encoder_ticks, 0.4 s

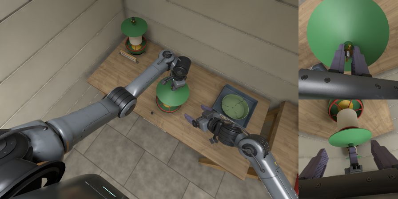R joints 42 45 -65 105 -39 -18 60, 497 -65 343, 35 62 -70, -86 50 0, 94. L joints 45 -5 -6 45 -72 -89 39, 593 100 291, 0 0 -100, 66 75 0, 19. Torso joints 649. Base. Camera 207 30 1017, 31 20 -93, 54 -84 0
2524,2565,1304,3245,1610,1848,2727,94,2556,1994,1977,2559,1228,1036,2491,19,649,0,0,2048

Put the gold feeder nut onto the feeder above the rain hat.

2525,2566,1304,3246,1609,1848,2727,94,2555,1996,1971,2558,1234,1041,2488,50,649,0,0,2048
